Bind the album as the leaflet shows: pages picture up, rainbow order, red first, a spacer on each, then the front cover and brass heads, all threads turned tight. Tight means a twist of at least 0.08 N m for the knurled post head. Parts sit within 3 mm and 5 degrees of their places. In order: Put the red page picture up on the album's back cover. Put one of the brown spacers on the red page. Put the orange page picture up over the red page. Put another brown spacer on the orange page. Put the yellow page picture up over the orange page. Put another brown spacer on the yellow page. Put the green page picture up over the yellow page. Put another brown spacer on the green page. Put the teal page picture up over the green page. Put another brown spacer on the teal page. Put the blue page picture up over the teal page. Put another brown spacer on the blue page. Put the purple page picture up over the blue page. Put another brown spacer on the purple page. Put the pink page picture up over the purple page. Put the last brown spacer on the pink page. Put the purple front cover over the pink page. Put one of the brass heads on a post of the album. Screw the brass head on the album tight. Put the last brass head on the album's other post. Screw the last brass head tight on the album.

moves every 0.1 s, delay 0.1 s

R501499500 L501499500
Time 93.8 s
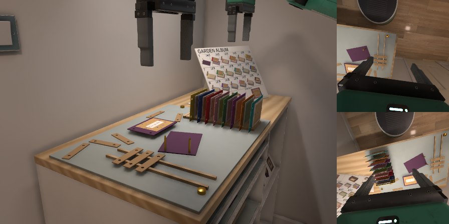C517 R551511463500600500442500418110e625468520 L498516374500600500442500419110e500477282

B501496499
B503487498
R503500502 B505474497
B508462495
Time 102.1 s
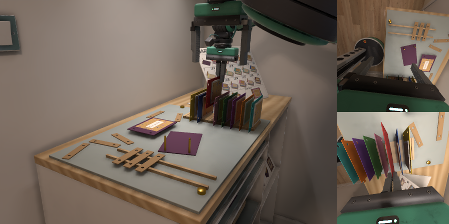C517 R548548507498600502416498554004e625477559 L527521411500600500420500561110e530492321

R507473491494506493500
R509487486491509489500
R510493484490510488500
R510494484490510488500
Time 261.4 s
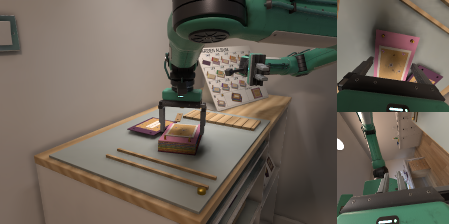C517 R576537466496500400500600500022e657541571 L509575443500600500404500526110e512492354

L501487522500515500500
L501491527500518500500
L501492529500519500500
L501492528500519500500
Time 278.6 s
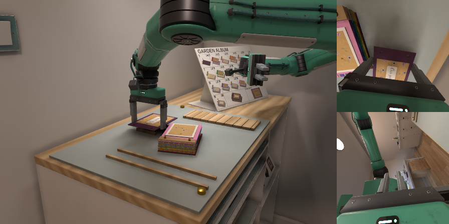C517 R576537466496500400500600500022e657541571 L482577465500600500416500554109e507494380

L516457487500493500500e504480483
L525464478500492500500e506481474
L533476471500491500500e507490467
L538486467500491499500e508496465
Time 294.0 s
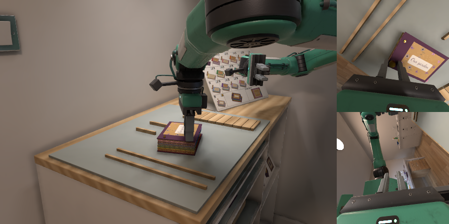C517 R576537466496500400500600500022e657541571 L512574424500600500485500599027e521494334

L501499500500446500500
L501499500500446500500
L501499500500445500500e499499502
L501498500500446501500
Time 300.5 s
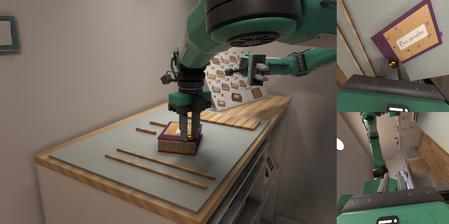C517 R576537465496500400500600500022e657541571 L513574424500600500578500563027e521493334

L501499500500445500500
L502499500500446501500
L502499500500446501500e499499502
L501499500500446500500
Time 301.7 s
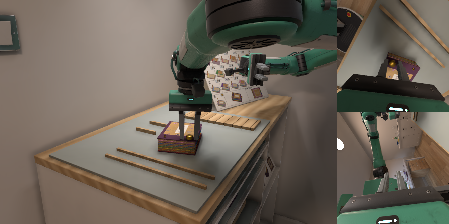C517 R576537465496500400500600500022e657541571 L513574424499600500400499497027e521494334

L501499500501445500500
L501498500500446500500
L501499500500446500500e498499504
L501499500500446500500
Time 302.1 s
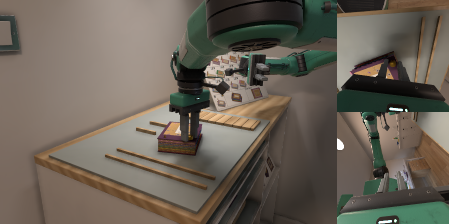C517 R576536466496500400500600500022e657541571 L513574424500600500435500424027e521495334

L502499500500446501500
L502499500500445501500e499500501
L501499500501445500500
L501499500501446500500
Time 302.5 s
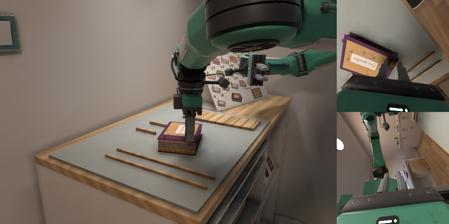C517 R576537466496500400500600500022e657541571 L513574424499600500512500401027e521495334

L501499500500445500500e498498504
L501499500500451500500
L502499501500471501500
L502499500
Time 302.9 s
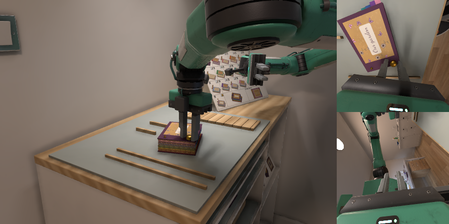C517 R576536466496500400500600500022e657541571 L512574424500600500579500439027e521494334

L501498500500499500500
hold
hold
L502499500500500500485
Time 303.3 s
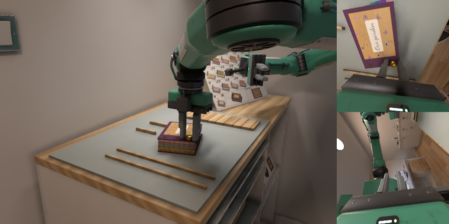C517 R576537465496500400500600500022e657541571 L512574424500600500584500446027e521495334

hold
hold
hold
L501499500500505500492
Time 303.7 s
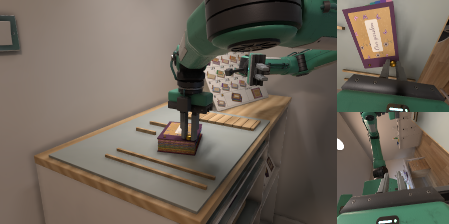C517 R576537465496500400500600500022e657541571 L513574424500600500584500446018e521495334

L501499500500525500500
L502499499500545500500
L502499499500554500500e499498503
L502499499500554500500
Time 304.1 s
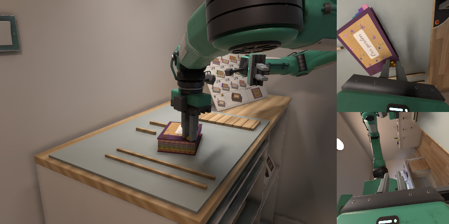C517 R576537466496500400500600500022e657541571 L513574424500600500551500414018e521495334

L502499500500554500500
L502499500499554500500e498498504
L501499500500554500500
L501499500500554500500
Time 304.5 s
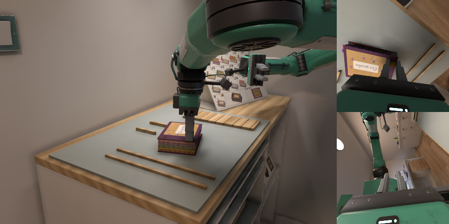C517 R576537465496500400500600500022e657541571 L513574424500600500471500404018e521494334

L501499499499554500500e498498504
L501499499499555500500
L501499500500554500500
L501499500500555500500e499498501
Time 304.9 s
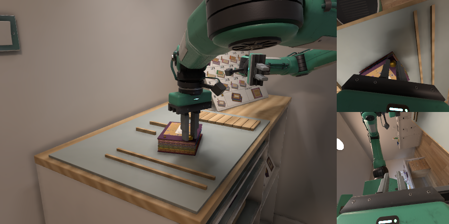C517 R576536466496500400500600500022e657541571 L513574424500600500410500457018e521494334

L501499500500555500500
L501499500500555500500
L501499500500554500500e499498502
L501499500500555501500
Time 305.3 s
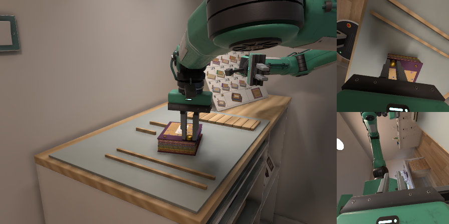C517 R576537466496500400500600500022e657541571 L513574424500600501407500538018e521495334

L501499500500554501500
L501499500500554500500e498497504
L501499500500554500500
L501499500500554500500
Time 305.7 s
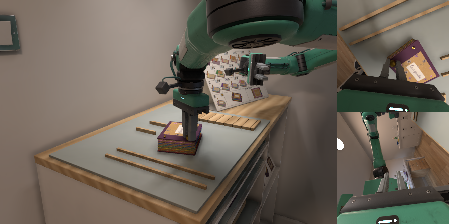C517 R576536466496500400500600500022e657541571 L513574424500600500465500594018e521494334

L501499500500554500500
L501499500500554500500e499498502
L502499500500554500500
L502499500500555501500
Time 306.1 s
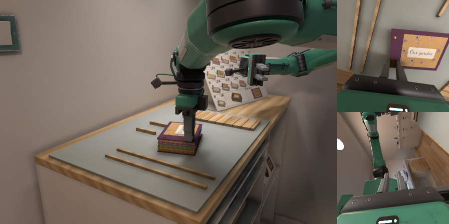C517 R576537465496500400500600500022e657541571 L513574423500600500545500589018e521494334

L502499500500555500500e498497504
L501499500500549500500
L501499501500529500500
L502499501500510500500
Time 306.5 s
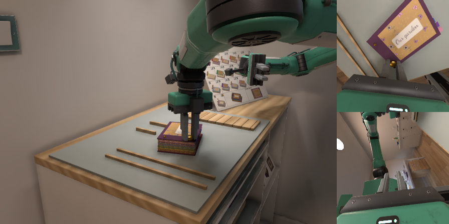C517 R576537466496500400500600500022e657541571 L513574423500600500594500535018e521493334

hold
hold
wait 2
L501499500500500500510
L501499500500500500509
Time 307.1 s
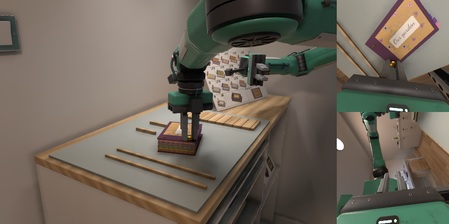C517 R576537465496500400500600500022e657541571 L513574423500600500595500531018e521493334

hold
hold
L502499500500494500500
L502499500500474500500
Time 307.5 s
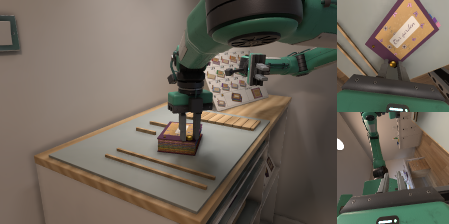C517 R576537466496500400500600500022e657541571 L513574424500600500595500532027e521493334

L501499500500455501500e499499502
L501499500500447501500
L501498501500446500500
L502499500500446500500e499499501
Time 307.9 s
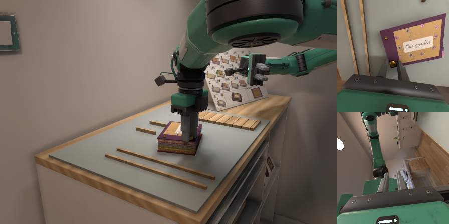C517 R576537466496500400500600500022e657541571 L513574424500600500555500584027e521493334

L501499500500446500500
L501499500500445500500
L501499500500446500500e499499501
L501499500500446501500
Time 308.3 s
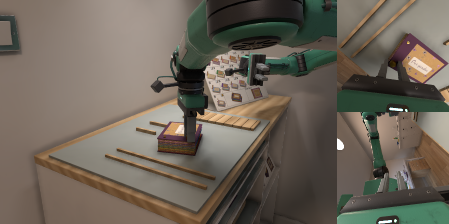C517 R576536466496500400500600500022e657541571 L513574424500600500475500597027e521494334

L502499500500446501500
L502499500500446500500e499499501
L501499500500445500500
L501499500500445500500
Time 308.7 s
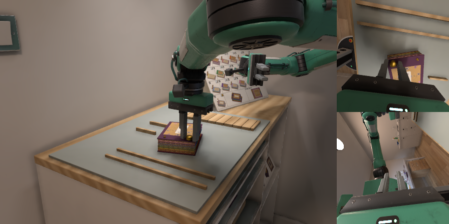C517 R576536465496500400500600500022e657541571 L513574423500600500412500548027e521494334

L501499500500446500500e499500501
L501499500500446500500
L502499500500445500500
L502499500500445500500e499499501
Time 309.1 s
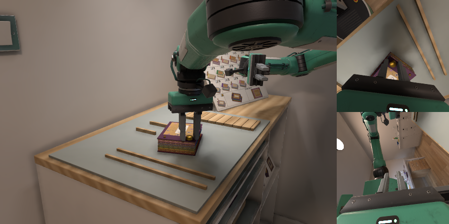C517 R576537466496500400500600500022e657541571 L513574424500600500406500467027e521494334

L501499500500446500500
L501498501500445500500
L501499500500445500500e499499501
L501499500500446501500
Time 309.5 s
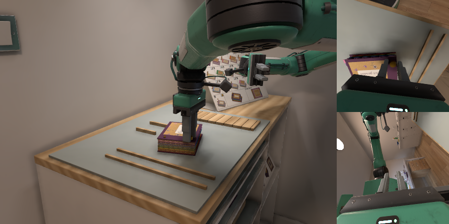C517 R576537466496500400500600500022e657541571 L513574424500600500461500408027e521495334

L502498500500446501500
L502499500500445500500e499499501
L501499500501445500500
L501499501500445501500
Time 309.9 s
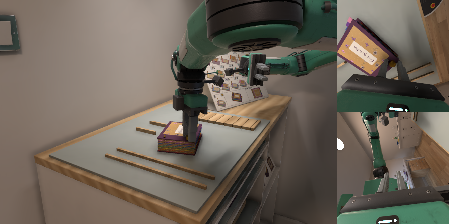C517 R576537465496500400500600500022e657541571 L513574424500600500541500409027e521495334

L502499500500451500500e499499501
L501499500500471500500
hold
hold
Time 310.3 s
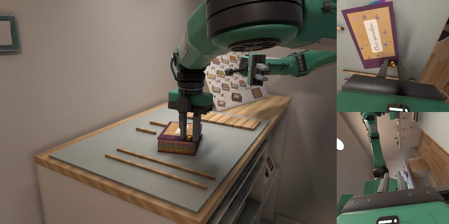C517 R576537465496500400500600500022e657541571 L513574424500600500584500446027e521495334

L502499500500500500485
hold
hold
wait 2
L501499500500515500492
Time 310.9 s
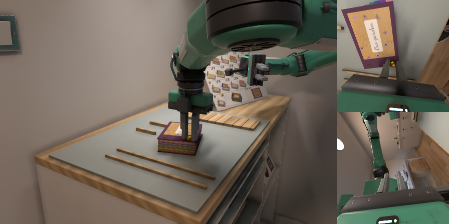C517 R576537466496500400500600500022e657541571 L513574424500600500584500446018e521495334

L501499500500537500500
L501499500500550500500e499499500
L501499500500554500500
L501499500500555500500
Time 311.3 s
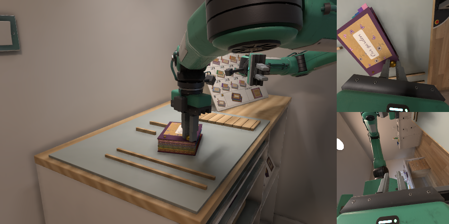C517 R576536466496500400500600500022e657541571 L513574424500600500551500414018e521495334

L501499500500554500500e499498502
L501499500500554500500
L501499500500555500500
L501499500500555500500e499497502
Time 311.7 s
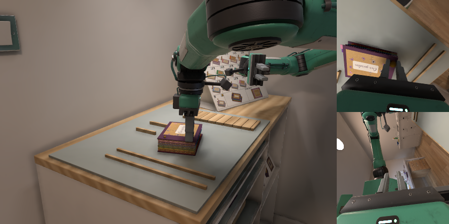C517 R576536466496500400500600500022e657541571 L513574424500600500471500404018e521495334

L501499500500554500500
L501499500500554500500
L501499500500555500500
L501499500500555500500e499499502
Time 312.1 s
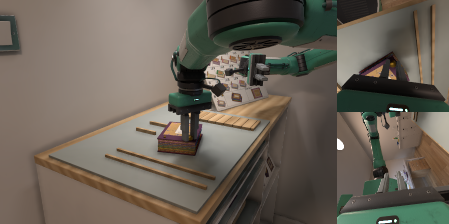C517 R576537466496500400500600500022e657541571 L513574424500600501410500456018e521494333

L501499500499555500500
L501499500499554500500
L501499500500555500500e499497502
L501499500500554500500
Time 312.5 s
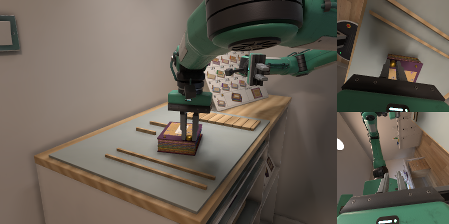C517 R576537466496500400500600500022e657541571 L513574423500600500407500538018e521495334

L501499500500554500500
L501499500500555500500e499499501
L501499500500555500500
L501499500500555500500
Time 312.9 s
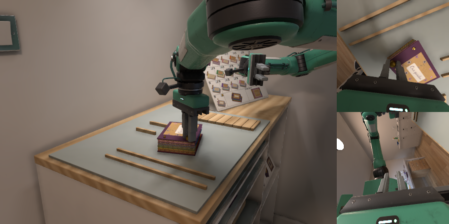C517 R576536465496500400500600500022e657541571 L513574423500600500465500594018e521494334

L501499500500555500500e499498501
L501499500500554500500
L501499500500554500500
L502499500500555500500e499498501
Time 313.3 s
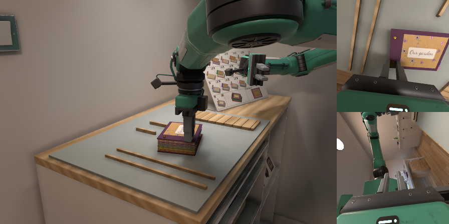C517 R576537466496500400500600500022e657541571 L512574423500600500545500589018e521494334

L502499500500554500500
L502499500500540500500
L501499500500518500500
hold
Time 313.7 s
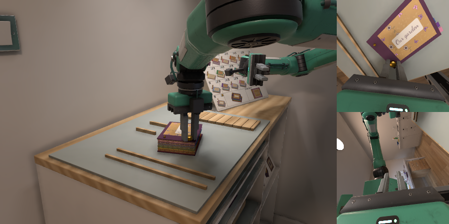C517 R576537466496500400500600500022e657541571 L513574423500600500594500535018e521494334

hold
hold
L501499500500500500510
L501499500500500500509
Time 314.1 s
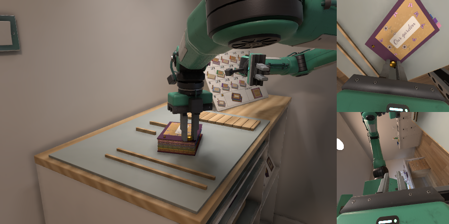C517 R576537466496500400500600500022e657541571 L512574423500600500595500531021e521494334

hold
hold
L502498500500495501500
L502498500500475501500e499497502
